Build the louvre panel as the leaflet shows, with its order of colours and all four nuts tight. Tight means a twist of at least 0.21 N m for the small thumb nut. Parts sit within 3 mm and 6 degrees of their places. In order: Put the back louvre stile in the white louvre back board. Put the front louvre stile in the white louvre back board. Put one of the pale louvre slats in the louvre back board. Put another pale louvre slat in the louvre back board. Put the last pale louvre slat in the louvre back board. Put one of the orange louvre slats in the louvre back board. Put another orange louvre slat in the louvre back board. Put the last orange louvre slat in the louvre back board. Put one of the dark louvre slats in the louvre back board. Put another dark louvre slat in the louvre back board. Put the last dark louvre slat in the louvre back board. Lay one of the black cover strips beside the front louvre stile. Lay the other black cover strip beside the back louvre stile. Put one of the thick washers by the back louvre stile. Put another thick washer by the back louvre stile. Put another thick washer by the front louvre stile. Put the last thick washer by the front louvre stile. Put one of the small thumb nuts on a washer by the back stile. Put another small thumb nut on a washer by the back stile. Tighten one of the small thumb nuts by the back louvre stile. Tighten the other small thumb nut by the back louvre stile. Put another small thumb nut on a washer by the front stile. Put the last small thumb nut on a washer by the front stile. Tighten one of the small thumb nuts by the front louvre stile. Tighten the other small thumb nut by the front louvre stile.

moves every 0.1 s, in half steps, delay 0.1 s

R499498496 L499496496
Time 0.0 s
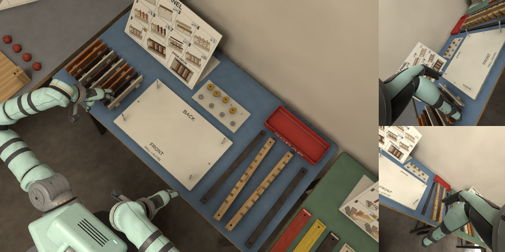C571 R491786285500600500586500550080t513490603i518589604m503590605e519740215 L436811375500600500413500450081t513510603i518411604m503410605e351800349

B503502502
B510507508
B520514516
B529521523
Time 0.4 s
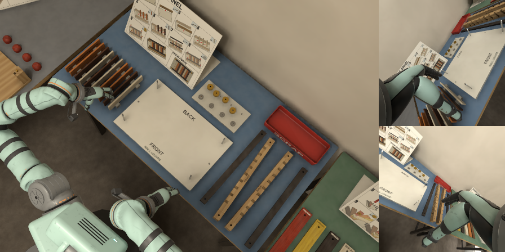C571 R491786287500600500586500551080t513490603i518589604m503590605e520740219 L435811376500600500414500449081t513510603i518411604m503410605e351800350

L504504511 B537527529
B544531535
B548534538
B550536540
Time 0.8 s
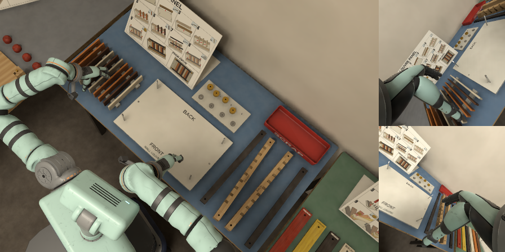C571 R495786316500600500580500560080t513490603i518589604m503590605e529740245 L430811399500600500420500440081t513510603i518411604m503410605e349800361

B550537540
B548536539
B544533536
B539528531
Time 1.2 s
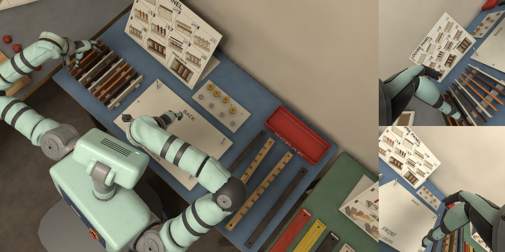C571 R495786350500600499572500569080t513490603i518589604m503590605e537740284 L420812424500600500428500431081t513510603i518411604m503410605e344800377

B532523525
B523516518
B514509510
hold
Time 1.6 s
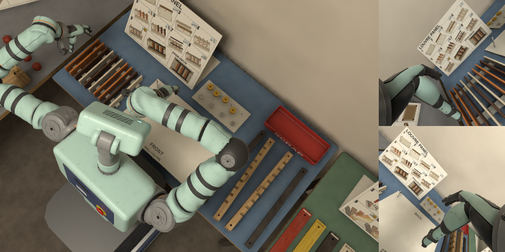C571 R493786369500600499567501574080t513490603i518589604m503590605e540740308 L413812438500600499432500426081t513510603i518411604m503410605e340800386

hold
hold
hold
hold
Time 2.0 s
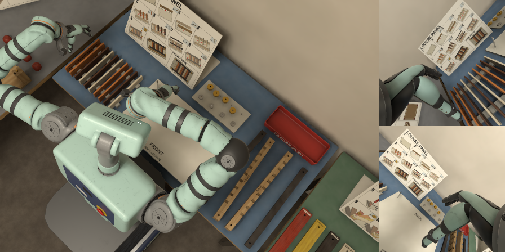C571 R493786368500600500567500574080t513490603i518589604m503590605e540740311 L413811437500600500433500426081t513510603i518411604m503410605e340800387

hold
hold
hold
R511504485500506500500t500501501i500499501m500498500
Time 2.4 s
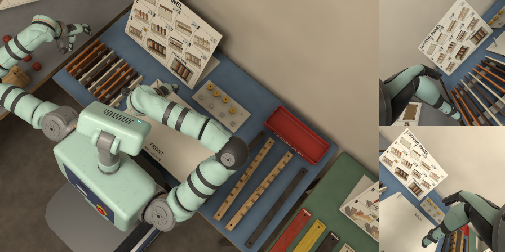C571 R493786369500600500567500574080t513490603i518589604m503590605e540740311 L413811438500600500433500426081t513510603i518411604m503410605e340800387

R528514478500514500500t500507501i500493501m500493500
R550526465500524500500t500511501i500488501m500488500
R568536452500532500500t500514501i500489500m500488500
R576540444500536500500t500513500i500494499m500488500
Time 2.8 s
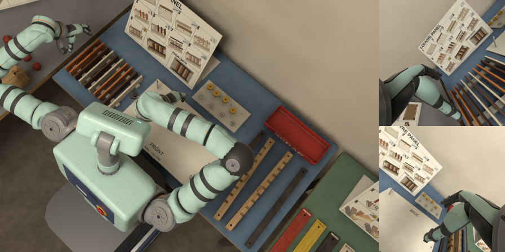C571 R501791364500600500577500564070t513498604i518579607m503581605e544741307 L413811438500600500433500426081t513510603i518411604m503410605e340800387

R580540441500538500500t500512500i500493499m500488500
R580542443500538498500t500512500i500489500m500488500
R578542443500538498500t500506500i500489500m500495500
R576542444500538498500t500504500i500496500m500495500
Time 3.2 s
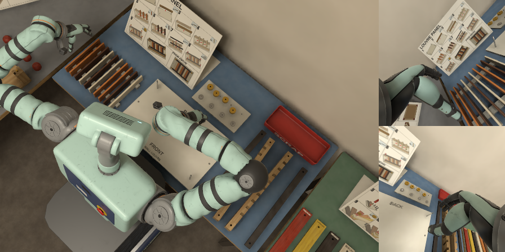C571 R519801352500600501592500540043t513512605i518568606m503567605e553746296 L413811438500600500433500426081t513510603i518411604m503410605e340800387

R578542443498540500500t500499500i500499500m500499500
R580542443498540500500t500507499i500495499m500496499
R580542443500538498500t500501500i500497500m500498500
R578542441500538498500t500506499i500495499m500497499
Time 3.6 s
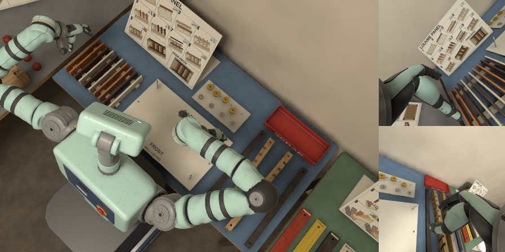C571 R534810341499600500599501515038t513514605i518565605m503565605e561752284 L413811438500600500433500426081t513510603i518411604m503410605e340800387

R578542441500538498500t500499500i500501500m500500501
R578544443500538498500
R580544443500538498500m500501500
R580542443500538498500
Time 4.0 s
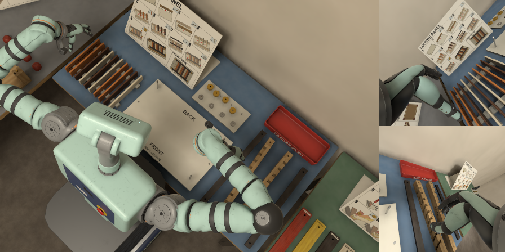C571 R554821328500600501598501482034t513516604i518563605m503563606e565759270 L413811438500600500433500426081t513510603i518411604m503410605e340800387

R580542443500540500500
R578542443500540500500
R579544445500538498500
R577546446500536498500
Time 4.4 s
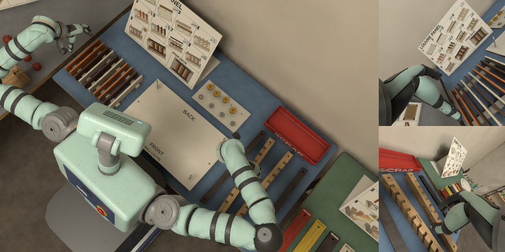C571 R572831316499600501589501454035t513516604i518563605m503563605e566767257 L413811438500600500433500426081t513510603i518411604m503410605e340800387

R573548448500534498500
R557558458500528498500
R539564472500520498500
R522554485500510498500
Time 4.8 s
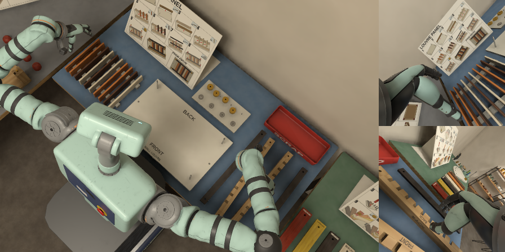C571 R586844306499600501576501435035t513516604i518563605m503563605e567773252 L413811437500600500433500426081t513510603i518411604m503410605e340800387

R507540493
R499520496
hold
hold
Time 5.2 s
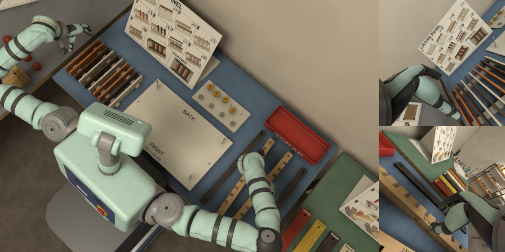C571 R588851305500600500574500433035t513516604i518563605m503563605e568776254 L413811438500600500433500426081t513510603i518411604m503410605e340800387

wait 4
R500496498
hold
hold
hold
R498512498
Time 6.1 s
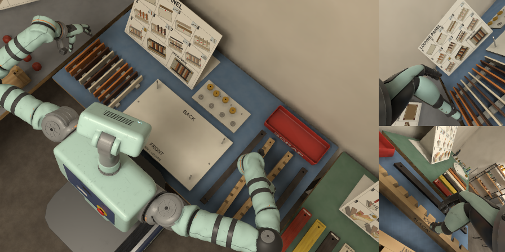C571 R588851305500600500574500433035t513516604i518563605m503563605e568776254 L413811438500600500433500426081t513510603i518411604m503410605e340800387

R498530500
R500542500
R500546500
R498538500500500498500
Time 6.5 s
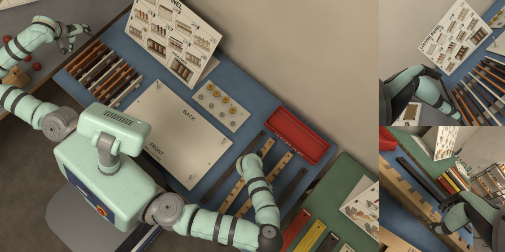C571 R587859306500600500574500433035t513516604i518563605m503563605e570778256 L413811438500600500433500426081t513510603i518411604m503410605e340800387

R498528498
R499514496500500500500
hold
hold
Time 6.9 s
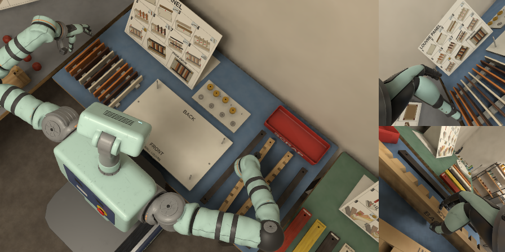C571 R587864306500600500574499433035t513516604i518563605m503563605e571781259 L413811438500600500433500426081t513510603i518411604m503410605e340800387

Rt500502500i500498500m500498500
Rt500505500i500496500m500496500
Ri500496500
Rt500504500i500496500m500496500
Rt500503500i500496500m500496500
